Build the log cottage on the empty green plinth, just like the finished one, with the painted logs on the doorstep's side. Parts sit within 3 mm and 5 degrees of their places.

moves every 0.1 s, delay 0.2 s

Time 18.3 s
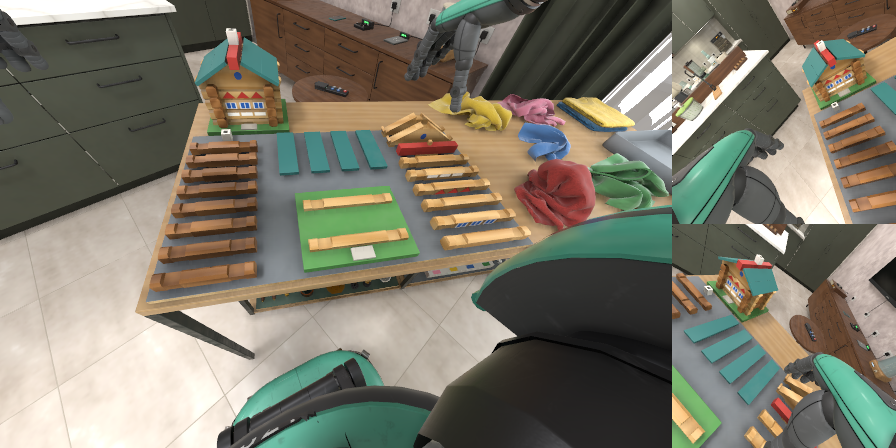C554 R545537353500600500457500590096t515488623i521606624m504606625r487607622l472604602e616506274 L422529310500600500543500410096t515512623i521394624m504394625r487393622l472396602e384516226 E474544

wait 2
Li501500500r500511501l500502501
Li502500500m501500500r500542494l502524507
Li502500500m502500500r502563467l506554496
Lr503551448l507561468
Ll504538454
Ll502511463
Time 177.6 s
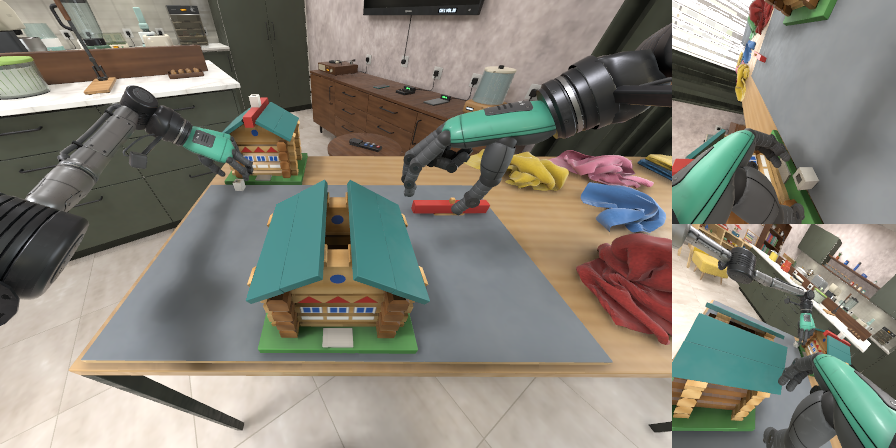C543 R538546316479598504413480546054t515512624i523582625m507581625r490540566l478539560e623534247 L430576382504589545400500510054t515488624i524419625m506419625r490460566l478461560e416540285 E500529

R528511524497520496500
R527512526497520497500e500496499
R526513527498520497500
R525514528498520497500
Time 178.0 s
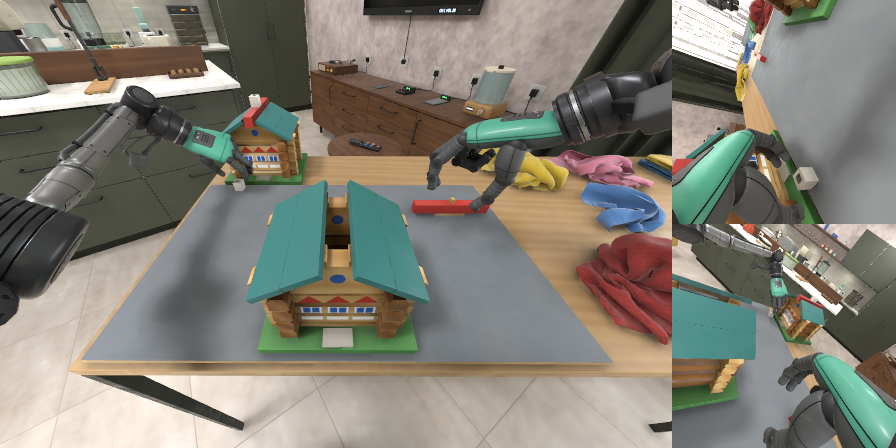C543 R550550325485599504429487569054t515512624i523582625m507581625r490540566l478539560e624533245 L430576383504589545400500510054t515488624i524419625m506419625r490460566l478461560e416540285 E500529

R522515529498520496500
R519515531498520496500
R517515532498520496500
R516517532497520497500
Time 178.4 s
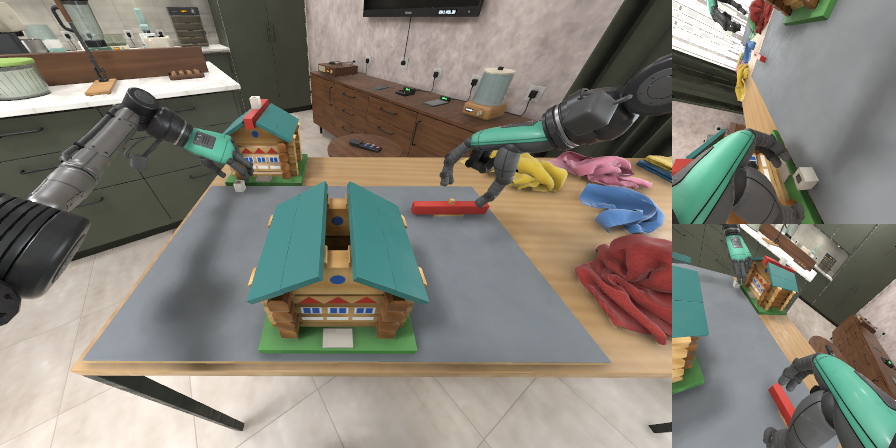C542 R560556336490599504448491585054t515512624i523582625m507581625r490540566l478539560e623534247 L430576383504589545400500510054t515488624i524419625m506419625r490460566l478461560e417540286 E500529

R514518532498520497500
R512521531498520497500
R511523529498520496500
R508524521498517497500
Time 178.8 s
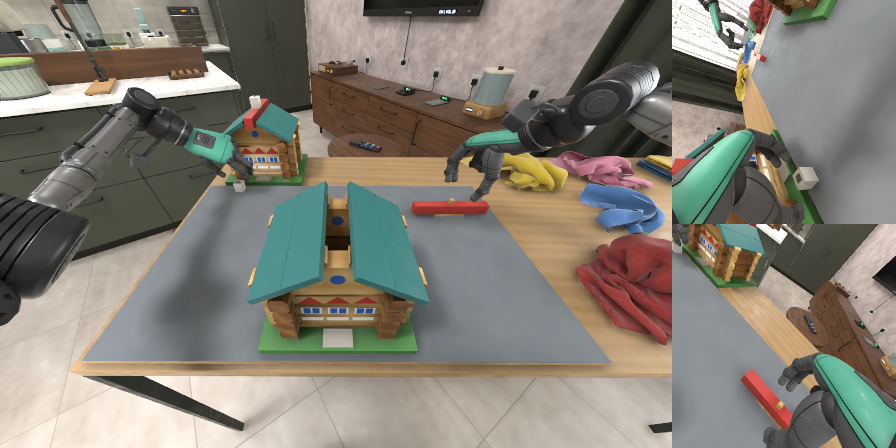C542 R567564350496600502477497597054t515512624i523582625m507581625r490540566l478539560e618536257 L430576383504589545400500510054t515488624i524419625m506419625r490460566l478461560e417540286 E500529

R504521512499513497500
R501513505499508498500
hold
R500500500
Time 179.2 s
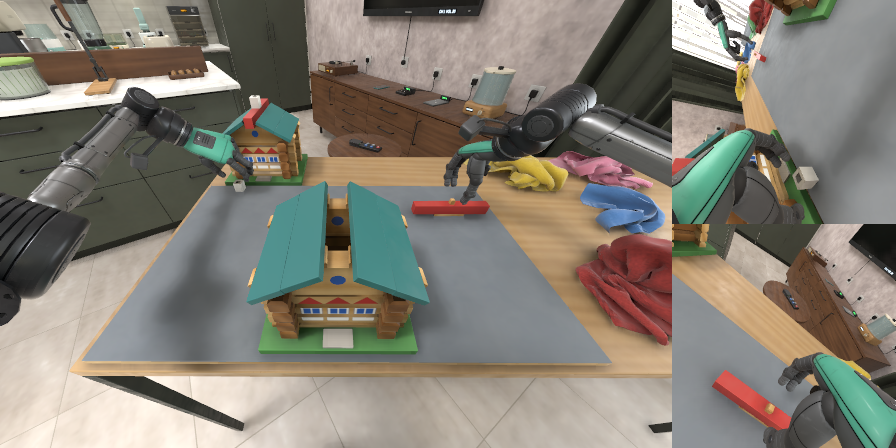C543 R570573358500600499499501600054t515512624i523582625m507581625r490540566l478539560e615538262 L430577383504589545400500510054t515488624i524419625m506419625r490460566l478461560e417540285 E500529

hold
hold
R500502498t500506500i500494500m499494500
R500503497500499500500t500511500i500489500m499489500
R500503497t500505500i500498500m500498500
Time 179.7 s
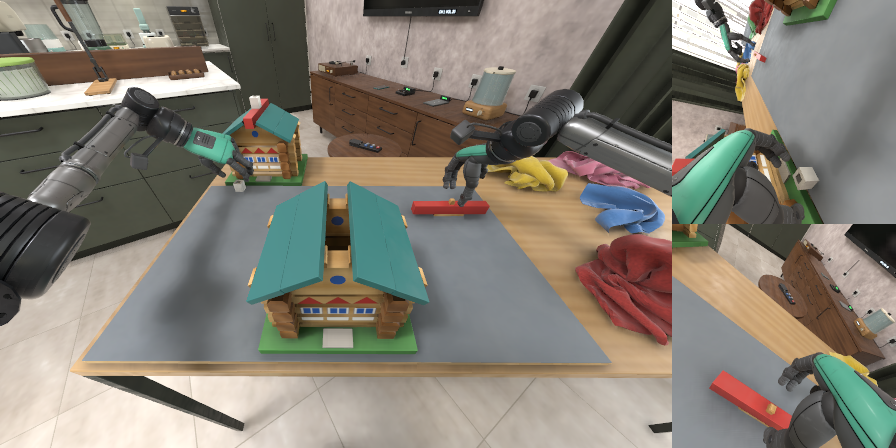C543 R570573358501600499500501600054t515512624i523582625m507581625r490540566l478539560e614539262 L430576383504589545400500510054t515488624i524419625m506419625r490460566l478461560e417540286 E500529

Rt501515497i500494499m500494498r500500498l501501498
Rt500502500i500497500m500497500r499500500l501500500
Rt500502500r500500501
Rt500501500m500499500r500500501l500500501
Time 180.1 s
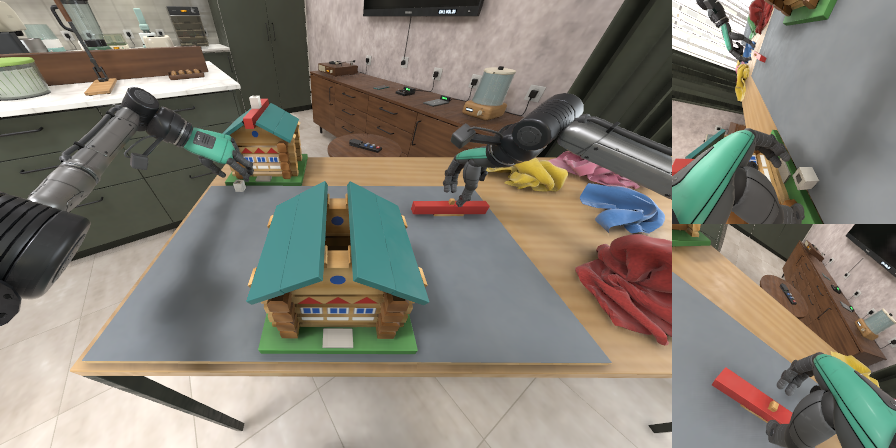C542 R570574357501600499499501600038t515522624i523575625m506574625r490540566l479539559e615539261 L430576383504589545400500510054t515488624i524419625m506419625r490460566l478461560e417540286 E500529

R500503499t500499500i500499500m500499500
R500510500501500501500t500505499i500497499m500496499r500500499e502499498
R500515500t501513497i500493498m500492498r500500497l500500497
R500514500t500501500i500499500m500499500r500500499l501500500
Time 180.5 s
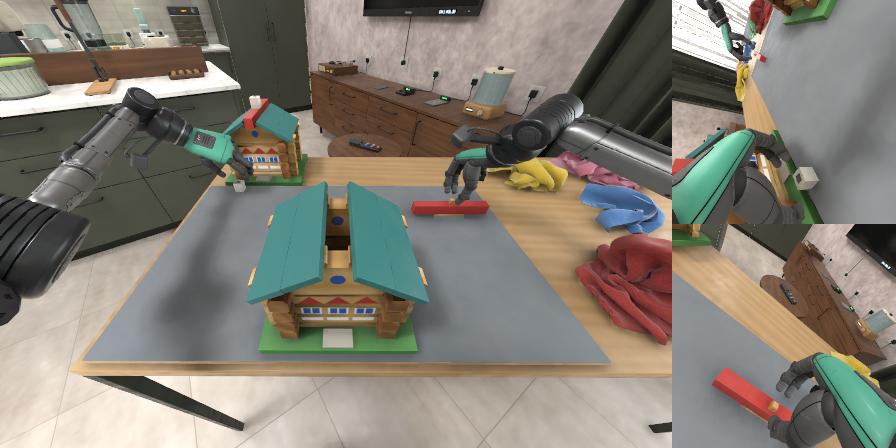C543 R570575357500600499499501600030t515525624i523571625m506570625r490540566l479539560e615539261 L430576383504589545400500510054t515488624i524419625m506419625r490460566l478461560e416540286 E500529

R499509500t500494501i500502501m500503501r500500501l500500501 L500499500
Rt499491502
R500501499m500503501
hold
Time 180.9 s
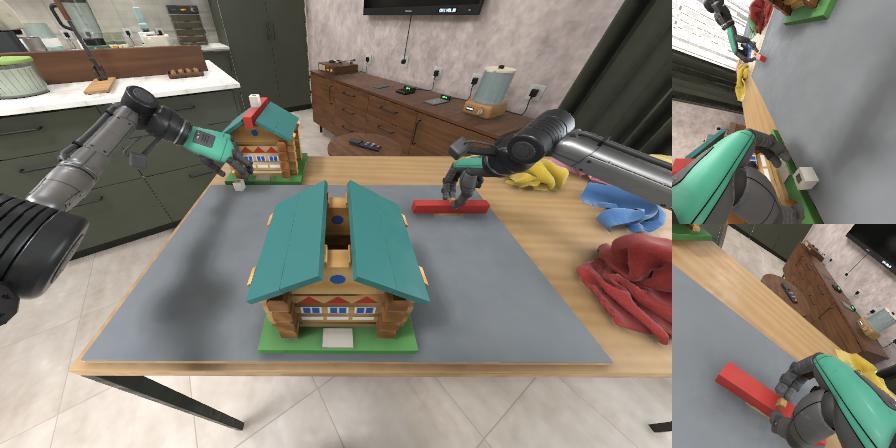C543 R570580357500600500499500600027t515527623i523569625m506568625r490540566l479539559e616539260 L430576383504589545400500510054t515488624i524419625m506419625r490460566l478461560e416540285 E500529

hold
R500500500t500503500i500498500m500497500
R500501500t500505500i500496500m500495500
Ri500495500m500494500
R500501500t500504500i500495500m500494500
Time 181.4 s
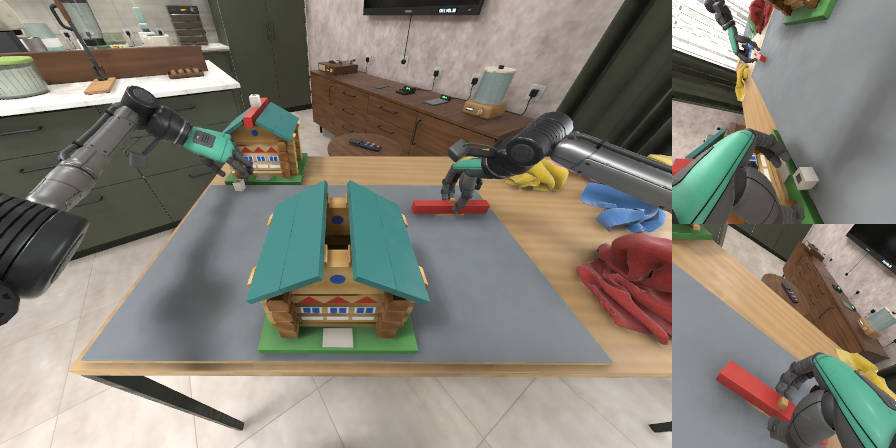C543 R570580357500600500499500600028t515526624i523569625m506569626r490540566l478539560e616539260 L430576383504589545400500510054t515488624i524419625m506419625r490460566l478461560e416540285 E500529

Rt500503500i500495500
R500499499t500499500i500498500m500499499
Rt501511497i499496498m500494497r500500499l501500499
R500497499t502522492i499491496m500490495r500500497l501500497
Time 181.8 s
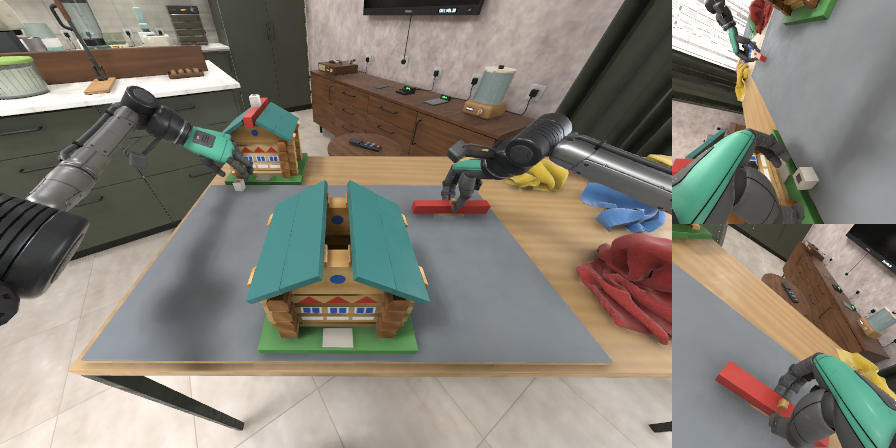C543 R570581357500600500500500600020t515529624i524564626m506564626r490540566l478539560e616539260 L430576383504589545400500510054t515488624i524419625m506419625r490460566l478461560e416540285 E500529

R499488499500499500500t503527490i499488496m499488495
R497477498500496500500m499488495r500500497l501500497
R492467494500490499500t502526490i498487496m499486494r500500497l501500498
R487460490500485499500t502525490r500500497l500500498
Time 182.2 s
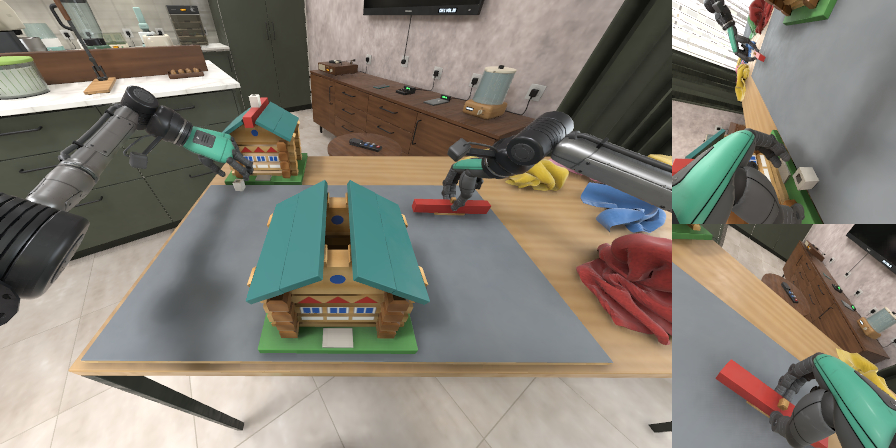C543 R570578357500600500499500600016t516531623i524563625m506563625r490540563l479539557e616538260 L430576383504589545400500510054t515488624i524419625m506419625r490460566l478461560e416540285 E500529

R481459484500482500500t502524491i498488496m500488495r500500497l500500498
R477461481500481500500t502523492r500500497l500500498
R474465478500480500500t502521493i498489497m499489496l500501498
R472467477500480500500t502520493i498490497m499490496r500501498l500501498
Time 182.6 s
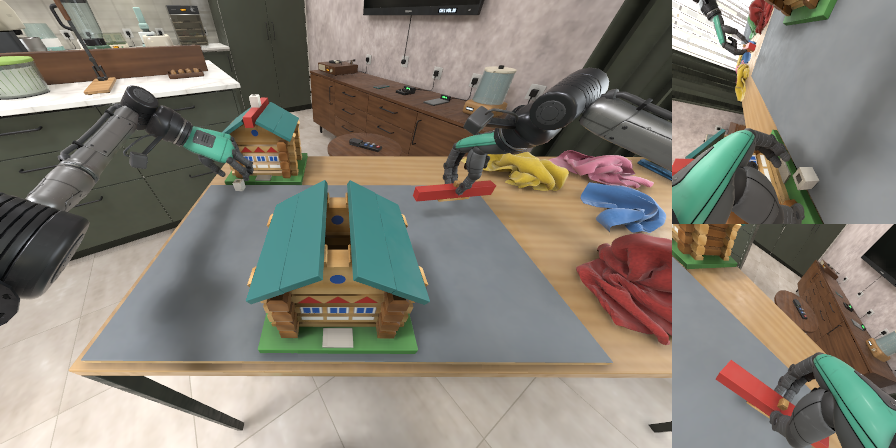C543 R565565353500600500481500598016t515531624i524563625m506562625r490540560l479539555e616536260 L430576383504589545400500510054t515488624i524419625m506419625r490460566l478461560e416540285 E500529

R470469476500481500500t502519494i499491497r500501498l500501498e498490503
R469471475499481500500t501518494m500491496
R468473473499481500500t501517494r500501499l500501499
R468474473499481500500t501517495i499492498m499492497
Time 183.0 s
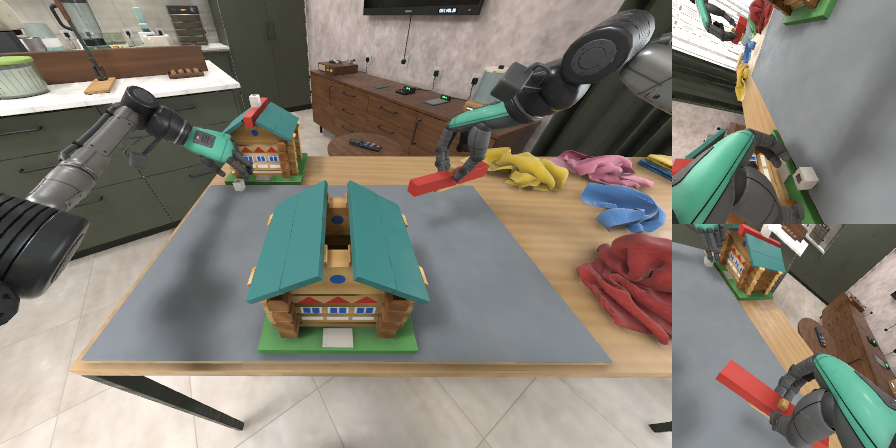C543 R553550343501600501452500588017t515531624i524563625m506563625r490541557l478541552e615531261 L430576383504589545400500510054t515488624i524419625m506419625r490460566l478461560e416540285 E500529

R467476473500481500500r499501499
R467477473500480501500t501518494i498492497m499491496r499501499
R466478472500480501500
R466478472499481500500t502517494r500502499
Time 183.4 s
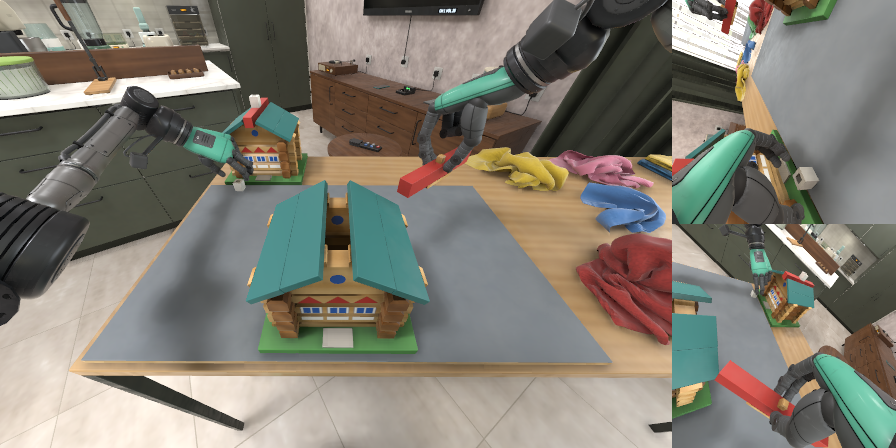C543 R540540332501600500430500572017t515531624i524563625m506563625r490541556l478541551e612529265 L430576383504589545400500510054t515488624i524419625m506419625r490460566l478461560e416540285 E500529

R465479472499481500500e486491515
R466480472499481500500t502519493i499490497e485488514
R465482471500481500500t502520493m500490496
R464484470500481500500t502521493i499489497
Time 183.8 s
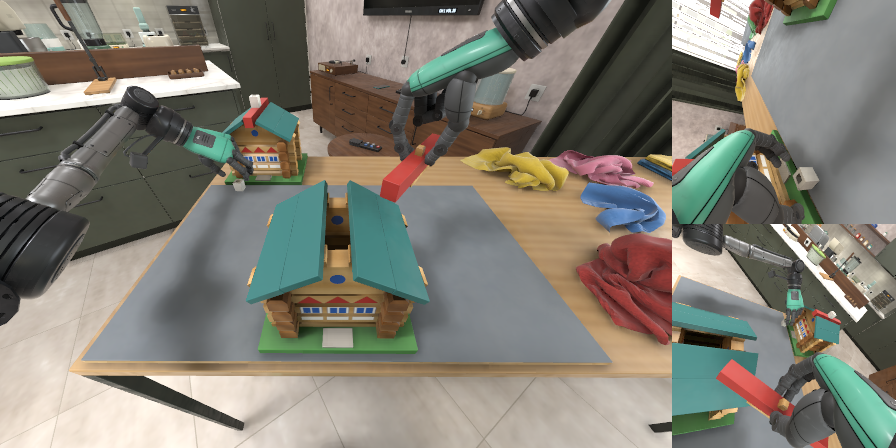C543 R526531320500600500413500550017t516531624i523563625m506562625r490543556l478541551e606525271 L431576382504589545400500510054t515488624i524419625m506419625r490460566l478461560e416540285 E500529

R464489469500481500500
R464493470499481501500
R467504473499481501500t501520493i498490497
R471515477500482500500t501519494i498491497
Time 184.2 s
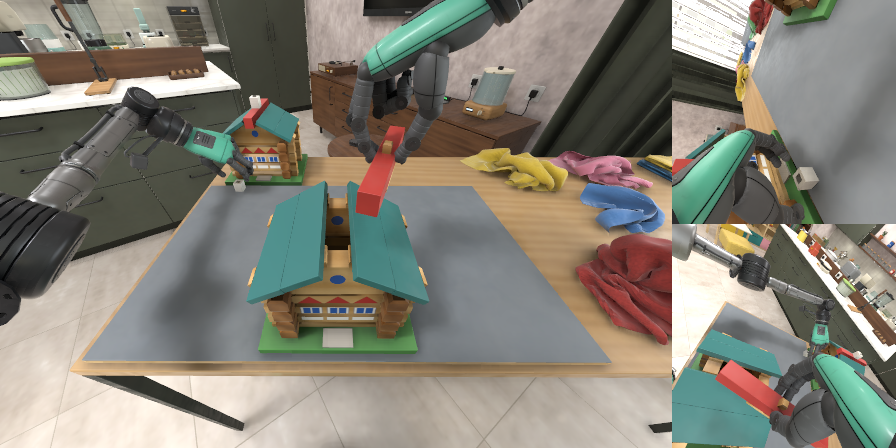C543 R511526309501600501403501525017t516531624i524563625m507563625r490543556l478541551e598523278 L431576383504589545400500510054t515488624i524419625m506419625r490460566l478461560e417540286 E500529

R481521484500485500500
R491521492500490500500t501518494i499491497m499491496
R498513498499495501500t501517494
hold
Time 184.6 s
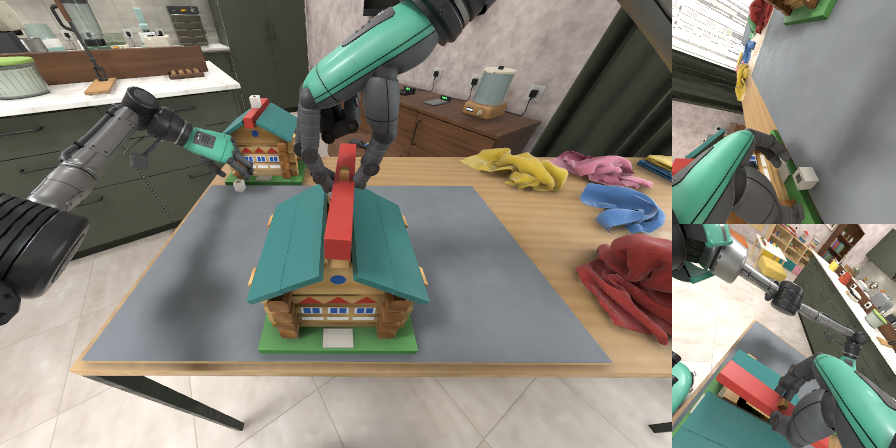C543 R501532301501600500400501502017t515531624i523563625m507563625r490543556l478541551e593527282 L431576383504589545400500510054t515488624i524419625m506419625r490460566l478461560e417540286 E500529

hold
Rt501518494
hold
R500500499500500499500t502519494 L501504500t500494500i500506500m500505500
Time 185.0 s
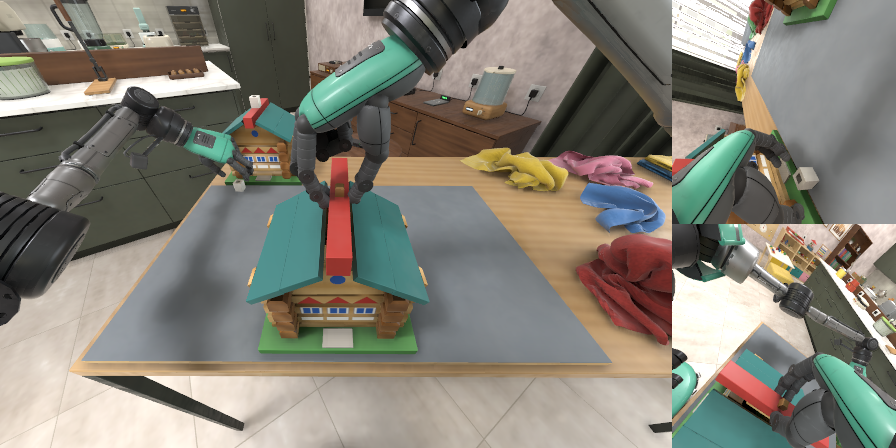C543 R501534300500600500400500500017t515531624i523563625m506562625r490543556l478541551e593528282 L430576383504589545400500510054t515488624i524419625m506419625r490460566l478461560e417540286 E500529

R499501499501499497500 L502511499500499500500t500489500i500511500m500511500
R498502499501499496500 L502516499t501492500i500504500m500503500r500500499l501500499
L501517499t501500500i500501500m500501500r501500500l501500500
R498502500500500498500 L501512499t500498500i500503500m500503500r501500500
R500506500 L501506499t500492499i499506499m500506499r500500499l500499500
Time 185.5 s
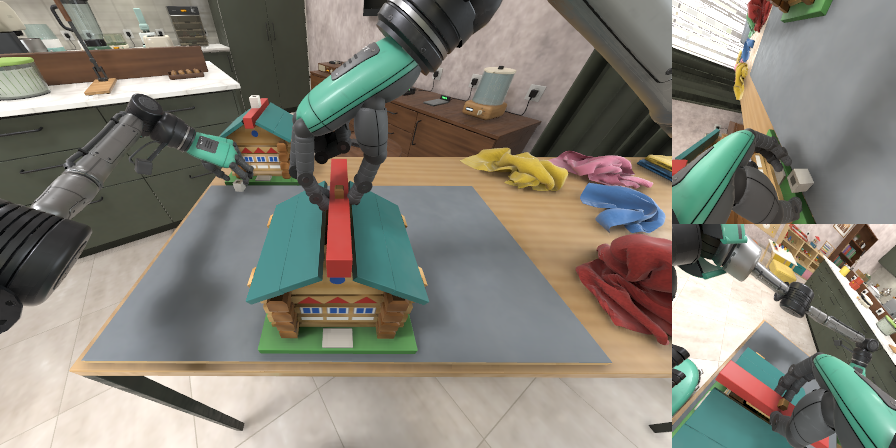C543 R501535300503600500400503499017t515531624i523563625m506562625r490543556l478541551e592527282 L431580383504589545400500509037t515479624i524427626m506427625r490460566l478461559e416543285 E500529

R500509499 Lt501479495i499512498m500511497r499500497l500500498
R500509499e504502498 Lt500499500i500501500m500501500r499500500l500500501
R500507499 Ll500500501
R500506500 Lt499510502i501496501m500496502r500500502
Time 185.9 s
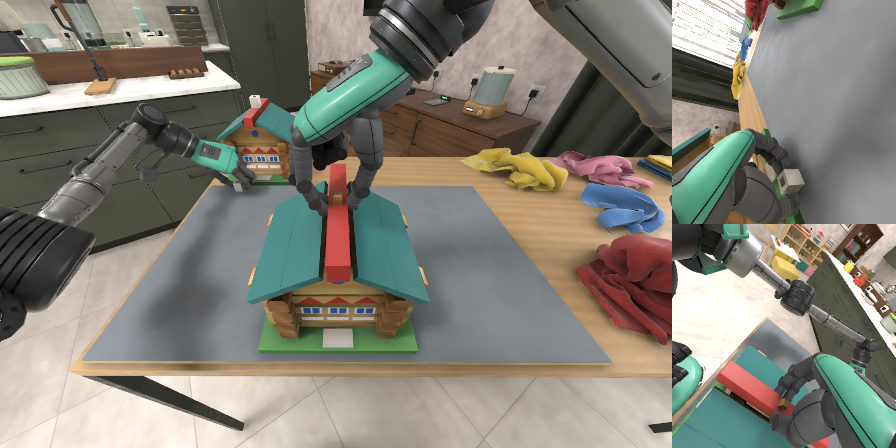C543 R500537300505600500400505499017t515531624i523563625m506563625r490543556l478541551e592528282 L431583382504589545400500509019t516468622i523434624m506433623r490460564l479461558e416545284 E500529

R500504500 Lt500504501m500499501
Li500499500
hold
hold
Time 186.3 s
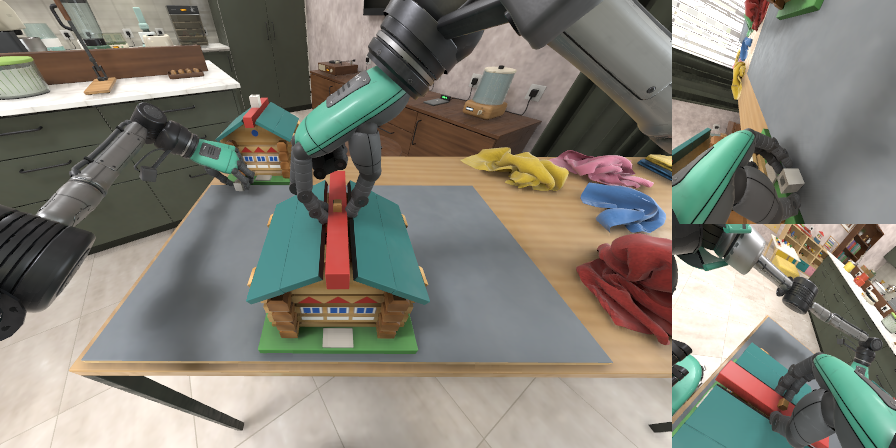C543 R500540300505600500400505499017t515531624i523563625m506563625r490543556l478541551e593528282 L431583382504589545400500509032t515477624i524430625m506429626r490460566l478461560e416545284 E500529

Rt501510498i499495499m500495499 L500501500t500494500i500505500m500506500
R500500500t499500500i500499500m500499500
Rt500499500i500501500m500501500 L500501500t500494500i500505500m500506500
Rt500499500i500502500m500502500 Lt500495500i500505500m500505500
R500499499t500499500i500503500m500503500 Lt500497499i500502500m500502499
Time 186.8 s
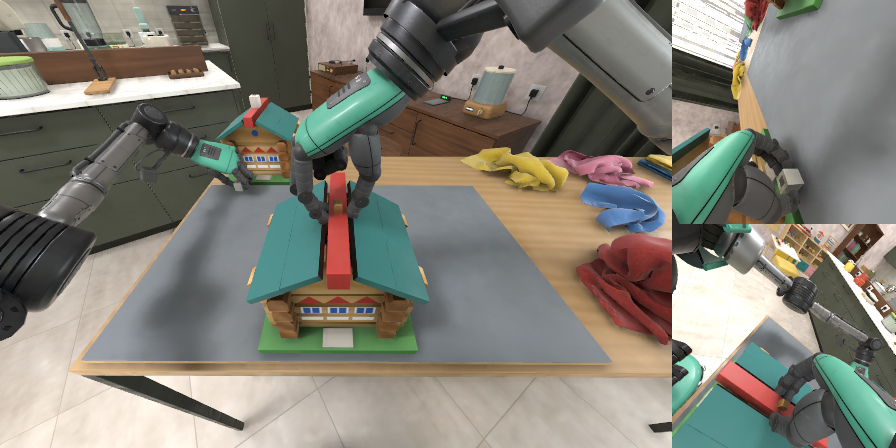C543 R500540300505600500400505499019t515528624i523563625m506563625r490543556l478541551e593528282 L431584382504589545400500509022t515472625i524434625m506435626r490460566l478461560e416545285 E500529

R500496499t500498499i500504500m500504500 Lt501486496i499506498m500507497r500500498l500500498
R499488499500501500500t500491500i500511500m500511500r500498504l500500502 L500499500t502476491i498511496m499511495r500500497l501500497
R502479500500503500500t500492500i500511500l500499503 L500497499t502476491
R515473499501507501500i500507500m500506500r500498507l501497504 L503488496i498511496m499512495r500500497l501499497
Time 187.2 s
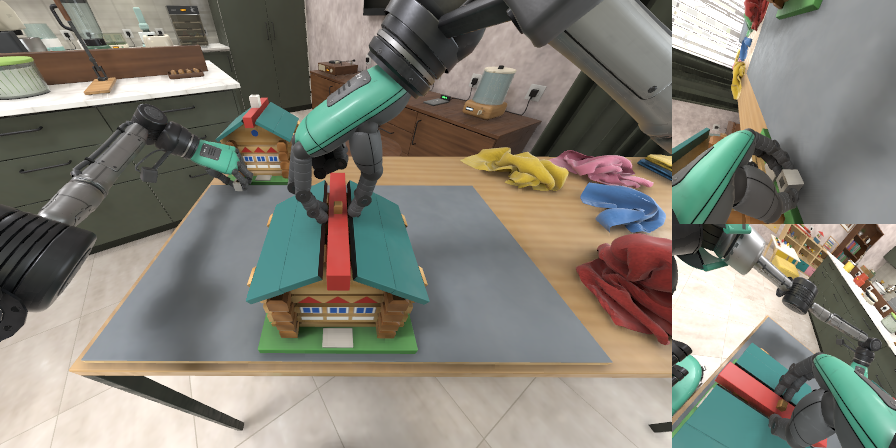C543 R500538300505600500400505499028t515525624i523568625m506568625r490543556l478541551e593528282 L431584382504589545400500509017t515469624i524437625m506437625r490460564l478461558e416545284 E500529

R530473498501512501500i500501500r500500504l501498505 L506479492500499500500t502478492r500500497e483502492
R545481497501516501500r500500504l500500503 L515470483t502479492l500500498
R553490497500517501500r500500502l500500503e541500466 L522466473500499500500t502479493i499511497m500511496r500500497l500500498
R556496497500517502500r500500502e543504459 L528466465
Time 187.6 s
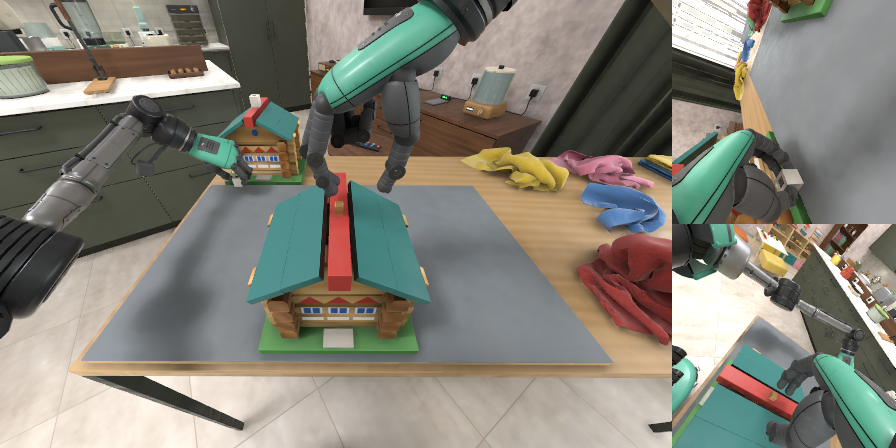C543 R511528300504600501401504514040t515520624i523574625m506574625r490541563l479539557e600524277 L434576379503589546400500508016t515469624i523437625m506438625r490460561l479460555e410546281 E500529

R557497498500517501500r500500502e539503456 L531467462500499500500t502480493i499510497m500510496r500499497l500499498
R556498498500517501500l501500501 L532469461t501481494l500499498
R555498498500517501500r500499501 L533472460499499499500t501483494i499509497m500509496r500499498l500499498
R552499498500516501500 L533473460499499499500t501484495i499508498r500499499l500499498
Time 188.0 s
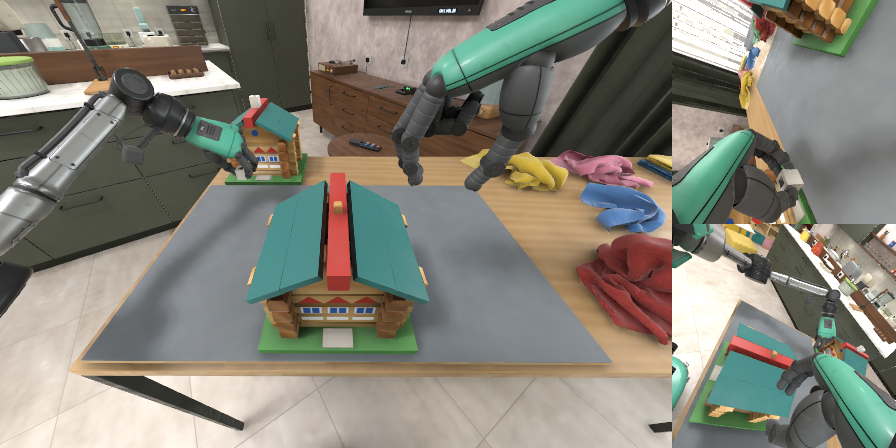C543 R533527299501600501407501537040t515519624i523574625m506574625r490541565l479539559e616526259 L446563365502589546400499506016t515469624i523437625m506438625r490459558l478459553e399549273 E500529

R547500497500515500500 L534473459m500508497r500499499
R535504498500512500500 L534473459500499500500r500499499
R522508499500508500500 L534474459t501484495r500499499
R510507500500504500500 L533476460499498499500t501485496i499507498r499498499
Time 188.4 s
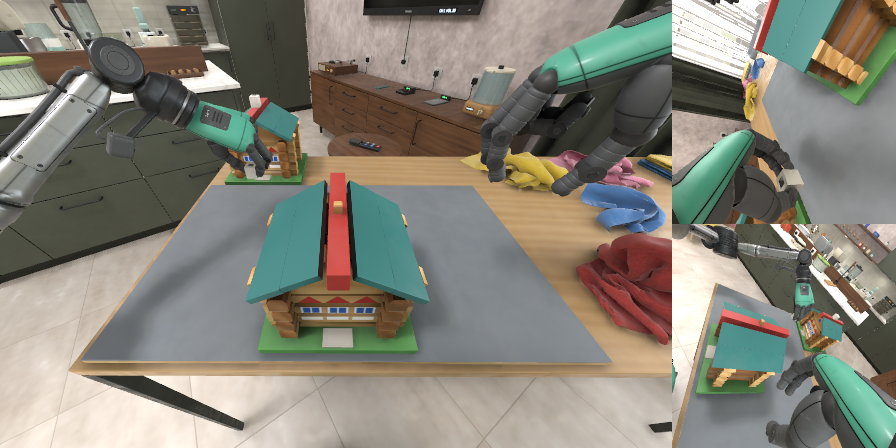C543 R552527298500600501417499556040t515519624i523574625m506574625r490540566l479539559e625528242 L459553348502589546400499505017t515469624i523437625m507437625r490458556l478458551e395549270 E500529

R504503500 L534476460e500491502
L534476459t501486496
L534475458500499500500m499507497
L535476458i499506498
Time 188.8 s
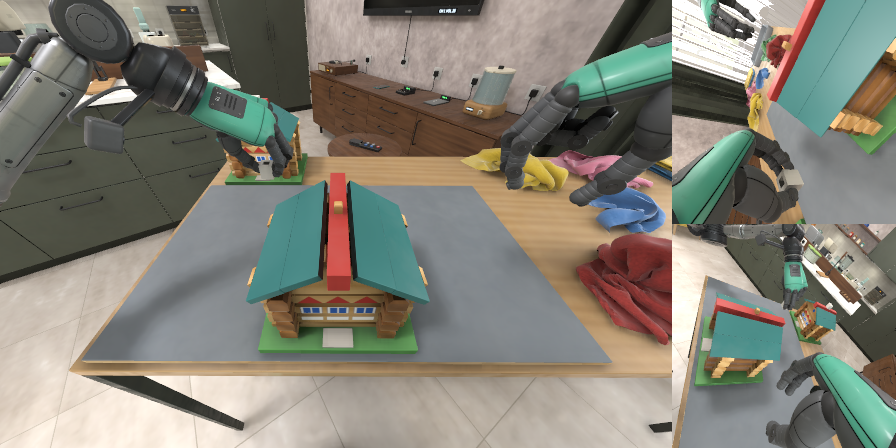C543 R555529298499600501419499559040t515519624i523574625m506574625r490540566l479539559e626528238 L473543332501589546400500503017t515469624i523437625m507438625r490457556l478458551e395546270 E500529

L535476459500499500500t501487496
L535476459
L534477459499499500500
L533480460t501485496
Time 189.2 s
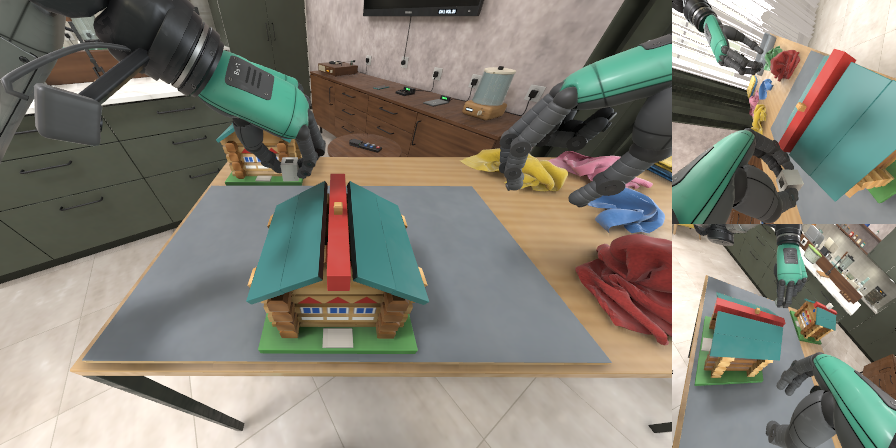C543 R555529298500600501419499559040t515519624i523574625m506574625r490540566l479539559e626528238 L487534315500589546400499501017t515469624i523437625m506438625r489457556l478458551e400541276 E500529

L530486463500499500500t501484495i499507498
L522498472m500508497
L513507483
R499500500 L506509493
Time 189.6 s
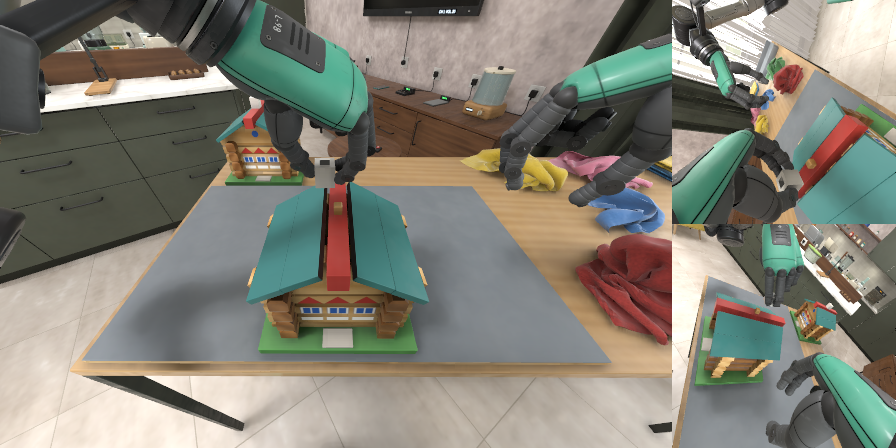C542 R555529298500600501419499559040t515519624i523574625m506574625r490540566l479539559e626528238 L499529301499589546400499500017t515469624i523437625m506438625r489457556l478458551e408535282 E500529

hold
hold
hold
L499500498500502499500
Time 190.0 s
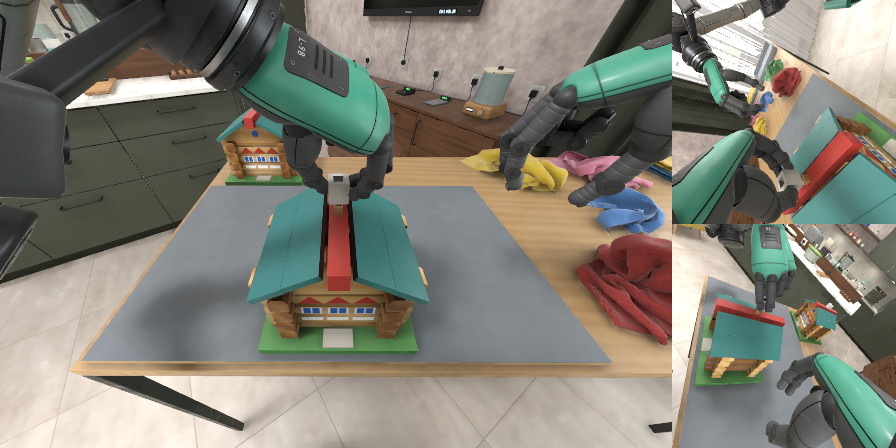C543 R555529298500600501419499559040t515519624i523574625m506574625r490540566l479539559e626528238 L500531299499589546400499500017t515469624i523437625m506438625r489457556l478458551e409536282 E500529

L499501498500504498500
L499502498
L499503499500502499500
L500504499e496501498
L500506500500501500500
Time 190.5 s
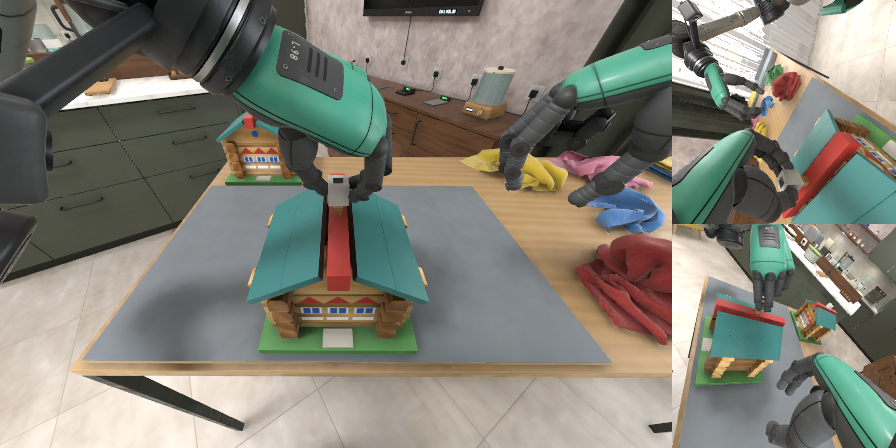C543 R555529298500600501419499559040t515519624i523574625m506574625r490540566l479539559e626528238 L500532298503589546400501504017t515469624i523437625m506438625r489457556l478458551e408538281 E500529

L500507500
L500507500
L500506499
L500505499
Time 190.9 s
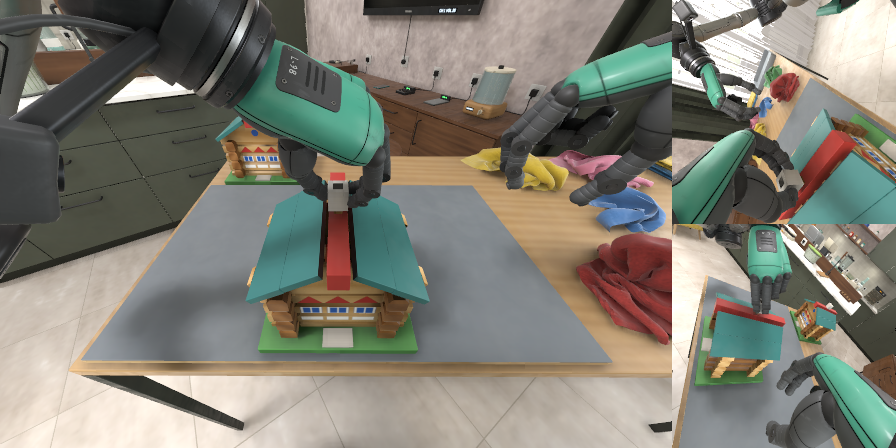C543 R555529298500600501419499559040t515519624i523574625m506574625r490540566l479539559e626528238 L500534298503589546400501505017t515469624i523437625m506438625r489457556l478458551e406538280 E500529

hold
hold
hold
L500500500t501492498i500504499m500504498
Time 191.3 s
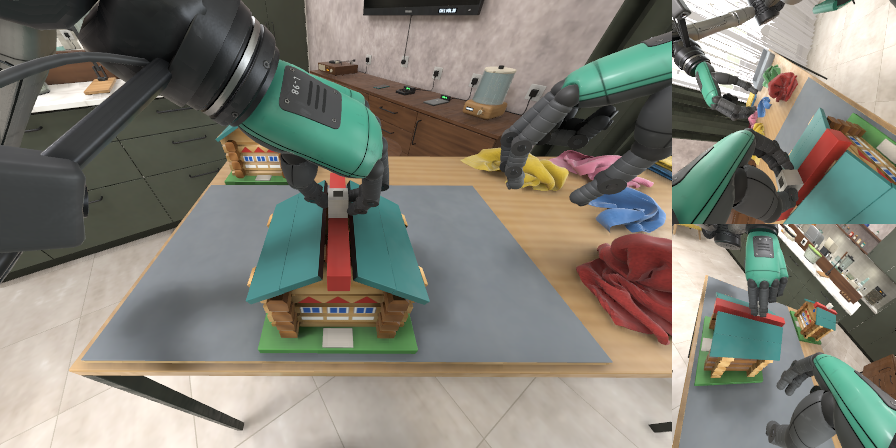C543 R555529298500600501419499559040t515519624i523574625m506574625r490540566l479539559e626528238 L500536298503589546400501505017t515469624i523437625m506438625r489457556l478458551e406539280 E500529

L500501500t499500500i500501500m500501500
Lt500501500i500499500m500499500
L500500500t500501500i500498500m500498500
Lt500501500i500497500m500498500
L500500500t500502500i500497500m500497500
Lt501508500i500492500m500491500r500502504l500501503
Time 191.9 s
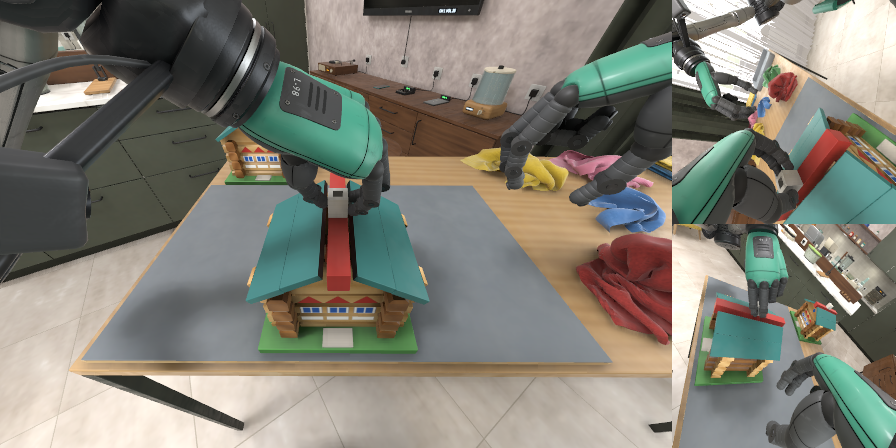C543 R555529298500600501419499559040t515519624i523574625m506574625r490540566l479539559e626528238 L500536298503589546400501505021t514471624i523435625m506436625r489457556l478458551e406539280 E500529

L500499500t501509500m500491500r500501503
L500498500i500494500r500502507l501502506
L500496500r500500504l501501503
L500488500500499500500r500500504l500500503
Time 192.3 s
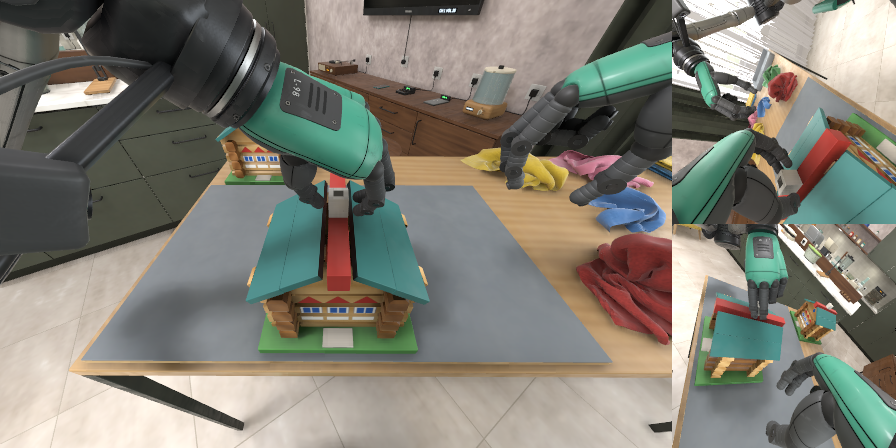C543 R555529298500600501419499559040t515519624i523574625m506574625r490540566l479539559e626528238 L500536298503589546400501505034t515478625i523428625m506428626r490458558l478459553e406539280 E500529

L499477500499497500500r500500502l500500502
L498464500495493499500r500500502
L494457501492489498500
L480461501490487497500r500500501l501500501
